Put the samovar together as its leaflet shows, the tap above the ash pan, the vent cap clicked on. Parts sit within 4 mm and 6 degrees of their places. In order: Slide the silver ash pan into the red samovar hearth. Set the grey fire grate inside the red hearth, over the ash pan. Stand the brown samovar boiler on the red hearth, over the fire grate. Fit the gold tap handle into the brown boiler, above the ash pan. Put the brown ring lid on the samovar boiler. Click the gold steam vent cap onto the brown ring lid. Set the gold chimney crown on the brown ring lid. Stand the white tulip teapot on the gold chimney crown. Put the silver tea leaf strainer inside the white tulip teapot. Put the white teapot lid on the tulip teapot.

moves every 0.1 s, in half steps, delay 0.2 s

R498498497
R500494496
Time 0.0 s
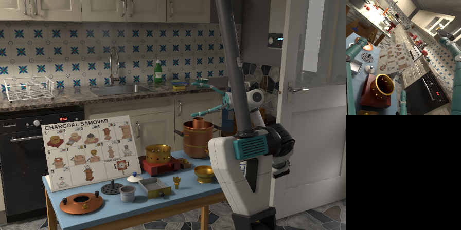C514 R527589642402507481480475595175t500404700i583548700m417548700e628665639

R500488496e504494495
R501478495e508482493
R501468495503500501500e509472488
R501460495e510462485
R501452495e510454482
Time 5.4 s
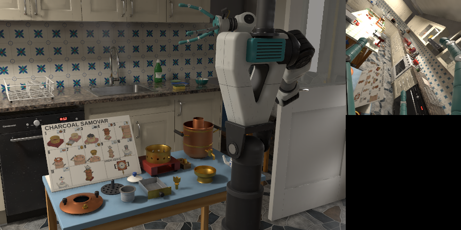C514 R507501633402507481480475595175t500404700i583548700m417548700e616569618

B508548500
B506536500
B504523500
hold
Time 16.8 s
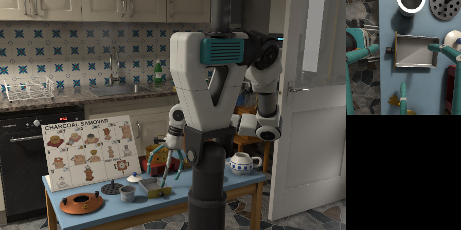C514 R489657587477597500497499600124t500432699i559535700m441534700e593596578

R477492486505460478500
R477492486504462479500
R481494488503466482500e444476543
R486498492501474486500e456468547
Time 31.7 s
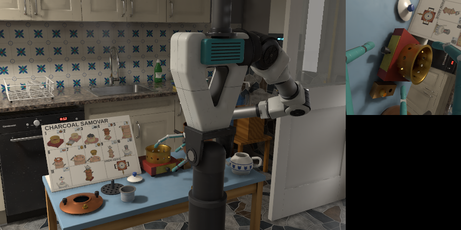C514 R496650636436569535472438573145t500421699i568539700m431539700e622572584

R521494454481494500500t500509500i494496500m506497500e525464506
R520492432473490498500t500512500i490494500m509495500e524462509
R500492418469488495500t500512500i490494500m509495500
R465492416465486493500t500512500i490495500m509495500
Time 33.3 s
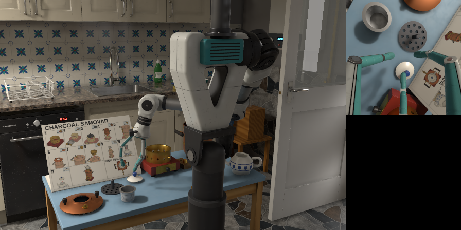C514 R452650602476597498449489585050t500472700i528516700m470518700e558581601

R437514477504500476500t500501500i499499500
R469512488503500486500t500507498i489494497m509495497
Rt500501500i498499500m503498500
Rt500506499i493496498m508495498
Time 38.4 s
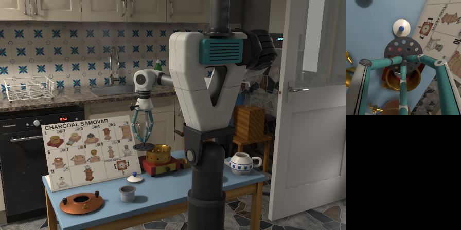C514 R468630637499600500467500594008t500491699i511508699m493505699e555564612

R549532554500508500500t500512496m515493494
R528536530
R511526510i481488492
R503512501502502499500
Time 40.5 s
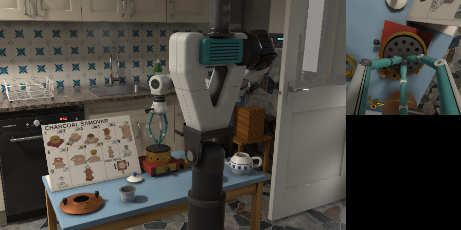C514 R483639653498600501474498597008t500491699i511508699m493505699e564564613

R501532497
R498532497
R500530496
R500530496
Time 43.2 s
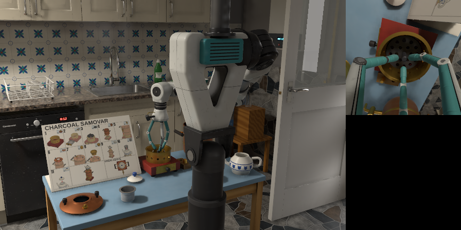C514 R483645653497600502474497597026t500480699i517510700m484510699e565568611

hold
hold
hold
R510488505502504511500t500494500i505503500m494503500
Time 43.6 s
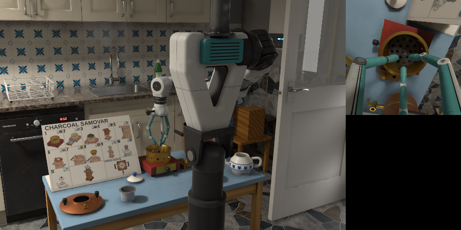C514 R483640653497600502474498597026t500480699i517510700m484510699e566566612

R522478513502508522500t500488500i510506500m489506500
R537466522504514533500t500484500i514508500m486508500
R543458525502516538500t500483500i515509500m485509500
R545454529503518543500t500483500i515509500m485509500
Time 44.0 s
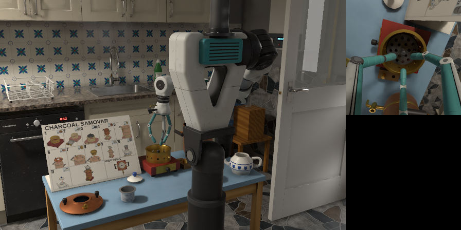C514 R485638655490599502477495597043t500472699i524514700m476514699e570566611

R544454530501518544500t500488500i511506500m488507500
R544456530500518547500m493504500
R545456531499516545500
R545456531497516546500
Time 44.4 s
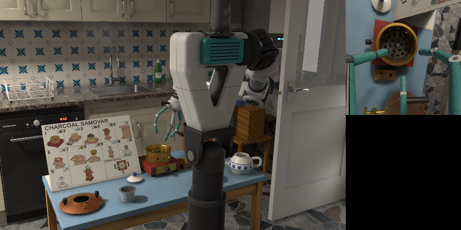C514 R491631660466594506489490599082t500452699i541524700m459524699e588567608

R545456531497516546500e574516453
R546460530496516547500
R550460535495516545500
R558454546491518538500
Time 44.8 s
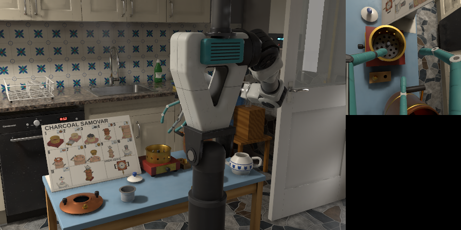C514 R497623666443582509502491600084t500452699i542524700m458524699e603568601

R567448557485522530500
R567446560482522509500
R560450557478522487500
R550456552479518469500
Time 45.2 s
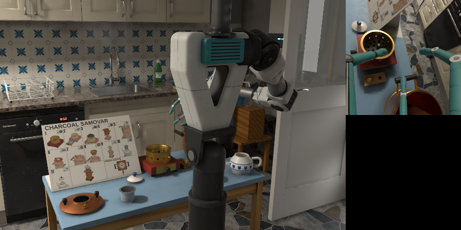C514 R506614675428569511514499599084t500452699i542524700m458524699e611570595

R545466548479518461500
R541474545481516458500
R543480544483518457500
R540484543485518455500
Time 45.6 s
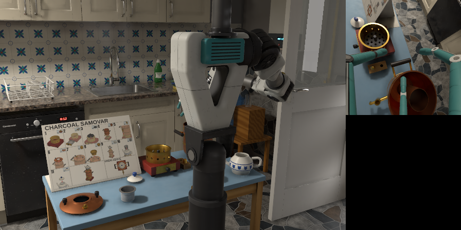C514 R516609684441580509525508596084t500452699i542524700m458524699e609561602

R540490543485518455500
R540492543487518456500
R540496543487518456500
R540500543490518457500
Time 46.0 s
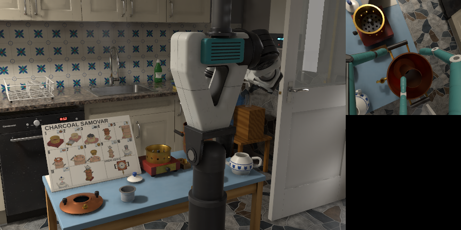C514 R525608692464593505537509592084t500452699i542524700m458524699e599552611

R537504541490518457500
R529510532493516462500
R519514519495514468500
R510512508499508479500
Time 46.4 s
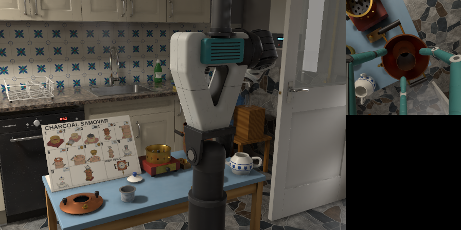C514 R533609700488599501549505587084t500452699i542524700m458524699e586544619

hold
hold
hold
hold
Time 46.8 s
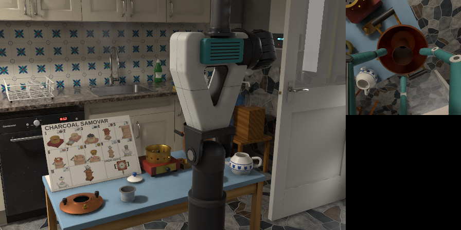C514 R536612702499600500553501585084t500452699i542524700m458524699e576540621

R500520493
R499542491
R500562488
R499564491
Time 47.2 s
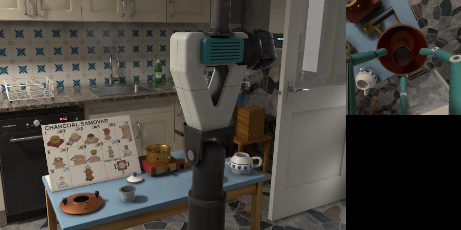C514 R536613702500600500553500585084t500452699i542524700m458524699e577540621

R500560493
R500550496
R500534496
hold
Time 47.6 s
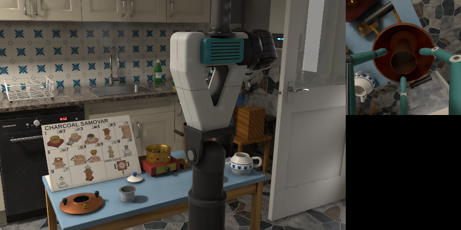C514 R536624701500600500553500585084t500452699i542524700m458524699e576544620

hold
hold
hold
Rt500503500i497499500m502499500
Rt500505500i496498500m504497500
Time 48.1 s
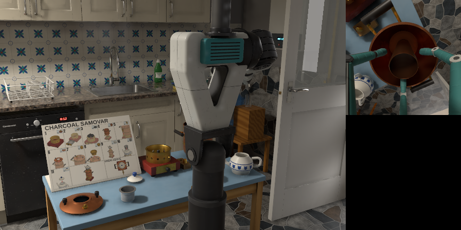C514 R536628701499600500553500585084t500452699i542524700m458524699e574546620

Ri496498500
Rt500505500i496497500m504498500
Rt500505500i496497500m504498500
Rt500505500i496497500m504498500
Rt500505500i495498500m504498500
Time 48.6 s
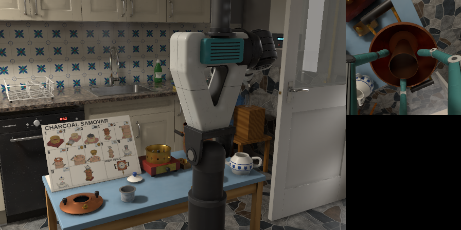C514 R536628701499600500553500585073t500458699i537521700m462522699e575546620

Rt500505500i495498500m504498500
Rt500505500i495497500m504498500
Rt500505500i495497500m504498500
Rt500499500i500499500m504497500
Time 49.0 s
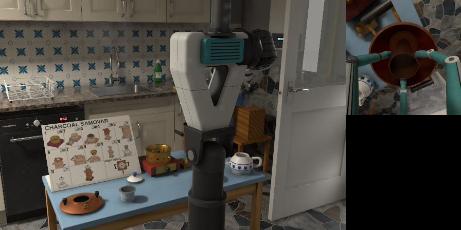C514 R536628701499600500553500585061t500464699i532519700m467519699e575546620

Rt500499500m504497500
Rm504497500
Rm504498500
Rt500507499i490494498m509495498
Rt500522494i472484491m526485491
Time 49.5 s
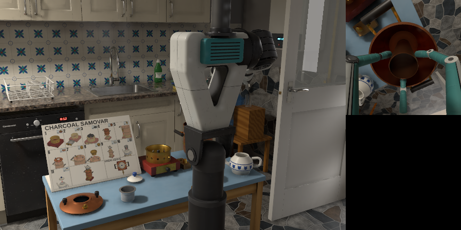C514 R536628701500600500553500585056t500464699i531518700m472516700e575546620

Rt500535489i456475482m542476482
Rt500537487i453473479m546474479
Rt500536488i454472479m545475479
Ri454471479
Rt500535489
R500494496500500500500m545476479
R498490497
R495474491
R487452487
R472426473500498500500
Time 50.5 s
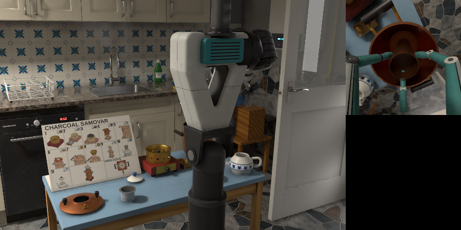C514 R536628701500600500553500585051t500468698i529518699m474514699e575546620

R459406459t500534489i454469479m545476479e513490502
R447394448e512490500
R443398444e504488502
R441402442e499482505
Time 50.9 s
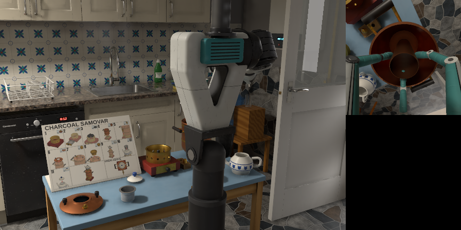C514 R532621699500600500552500585051t500468698i529518699m474515699e578545620

R439410441e491482505
R437416438e487484506
R433420435498498501500e480488505
R429428433e474488507
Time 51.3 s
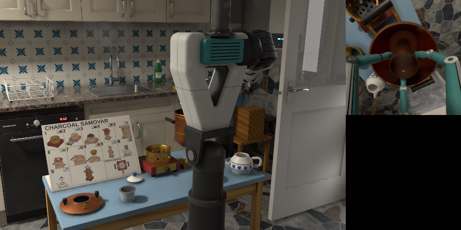C514 R523606690500600501552499585051t500468698i530518699m475515699e580544620

R428434431i454470479m545477479e473490505
R424444429e476476507
R422452426500498500500e476470510
R421464424e475472508
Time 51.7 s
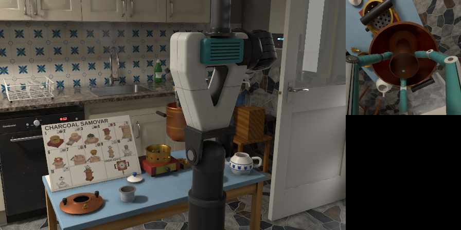C514 R511595679500600500551500586051t500468698i530518699m475515699e577542620

R421474424e468484505
R421486424e465486505
R421494424e463490504
R431506432e466498502
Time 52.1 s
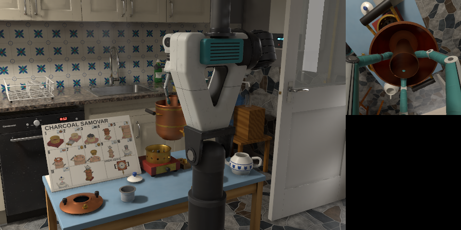C514 R498590667500600501551499586051t500468698i531517700m475515699e572539622

R443514444e468510498
R463522462500498500500i453472479e479516496
R479526477e488516496
R493516488e498512497
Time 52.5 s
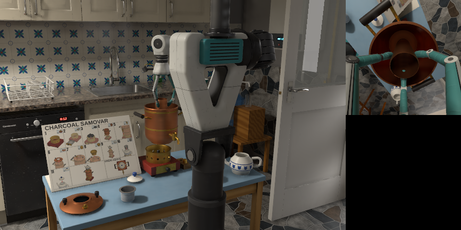C514 R485592656500600500551500586051t500468698i531517700m476515699e566538622

R499504494e502504499
hold
hold
hold
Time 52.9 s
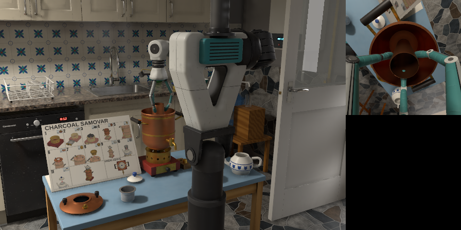C514 R483598654500600500550500587051t500468698i531518700m475515699e565541621

hold
hold
hold
R501486495
hold
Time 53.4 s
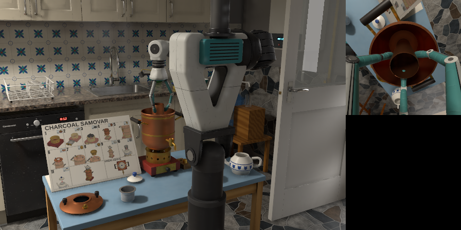C514 R483598654500600500550500587051t500468698i531518700m475515699e565541622

hold
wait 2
R499492494
R500496493501502502500
R500500493501504502500
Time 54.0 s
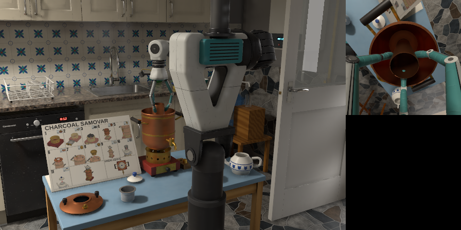C514 R483597654500600500550500587051t500468698i531518700m475515699e565541622

R500502493501506502500i452472478
R501502495
R501502495501502502500
R501502495
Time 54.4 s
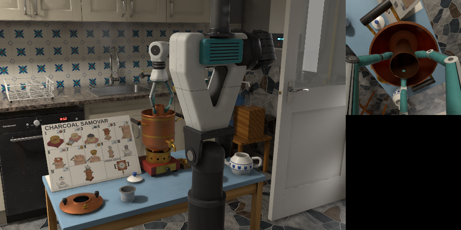C514 R483599653500600501552500586051t500468698i530518699m475515699e566542621

R500502496
R499502494
R499502494
R499502494
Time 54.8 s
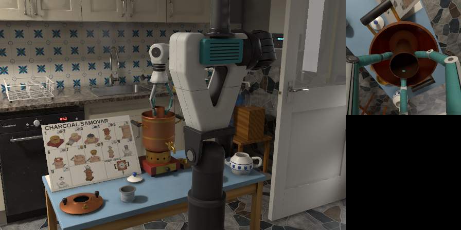C514 R483602653499600501552500585051t500468698i530518699m475515699e567543621

R500502496
R500500496
hold
R500488496
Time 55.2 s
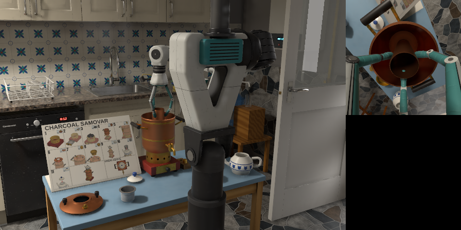C514 R483604653499600501552500585051t500468698i530518699m475515699e566544621

hold
hold
hold
hold
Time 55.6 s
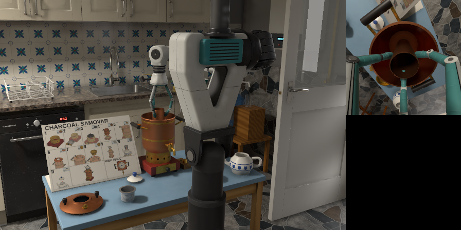C514 R483604653499600501552500585051t500468698i530518699m475515699e566544621

hold
R500496496t500517496i474485492m524487492
Rt500501500i500500501m500500501
Rt500499500i501500500m499500500
Rt500498500i501501500m499501500
Rt500498500i501500499m499500499
Rt500498500i501501500m498501500
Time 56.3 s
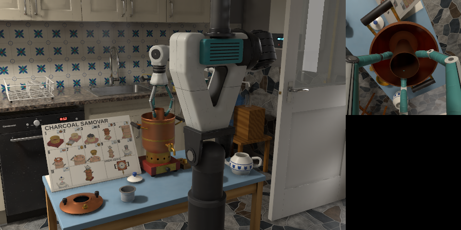C514 R483603653499600501552500585056t500466698i533519700m474516700e566544621

Rt500492501i506503500m489506500
Rt500491501i506503500
Ri504502500
hold
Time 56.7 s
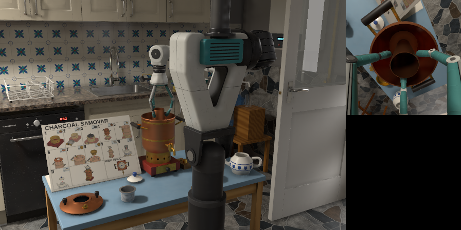C514 R483603653499600501552500585067t500460699i536521700m467520699e566544621

hold
Rm499500500
R500488496
R500468496
R500446496
R500432496
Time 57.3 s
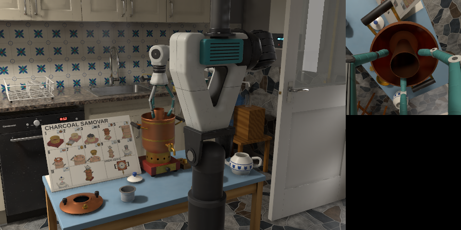C514 R483603653499600501552500585076t500456699i539523700m462522699e566544621

R500442496
R501462497
hold
R499494498
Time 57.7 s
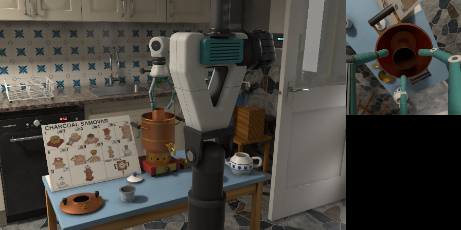C514 R483593653499600501552500585076t500456699i539523700m462522699e566539622

hold
hold
hold
hold
R499498498
